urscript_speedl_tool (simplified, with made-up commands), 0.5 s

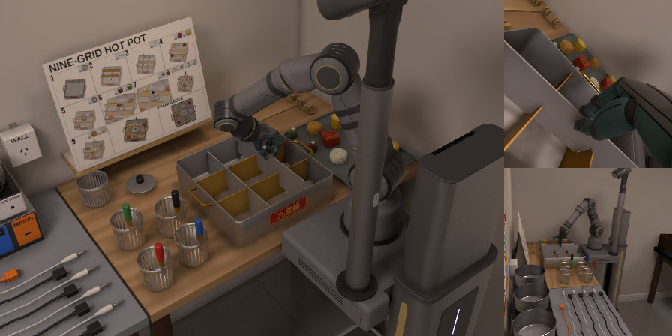R 9 1004 1314, 9 100 2, 83 -9 55, 0, tips 13 33 104, 20 42 106, 5 43 105. Base. Camera 1109, -2 62 78, 100 3 0

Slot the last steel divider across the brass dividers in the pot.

speedl(in_tool([0.002, -0.004, 0.046, -0.01, 0.00, 0.00]), a=5)
rq_move(255)
set_thumb([-0.005, -0.027, 0.011])
set_index([0.002, 0.013, 0.006])
set_middle([0.001, 0.010, 0.006])
set_base([0.000, 0.000, 0.000])
